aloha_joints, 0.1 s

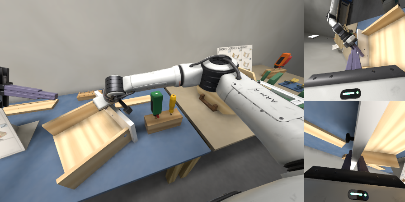R joints 96 11 -101 87 -120 56 61, 607 77 103, 60 30 -74, -48 88 -3, 19. L joints 87 52 -75 58 -32 93 33, 537 226 250, -7 -92 -39, -37 39 -84, 0. Torso joints 289. Base. Camera 153 -26 468, 73 -23 -64, -30 -95 0
[1.510, 0.900, -1.302, 1.018, -0.552, 1.615, 0.572, 0.00, 1.684, 0.195, -1.766, 1.527, -2.100, 0.976, 1.059, 0.15, 0.289, 0.000, 0.000, 0.000]

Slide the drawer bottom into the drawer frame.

[1.509, 0.904, -1.302, 1.025, -0.551, 1.612, 0.573, 0.00, 1.677, 0.206, -1.755, 1.522, -2.066, 0.964, 1.038, 0.00, 0.289, 0.000, 0.000, 0.000]
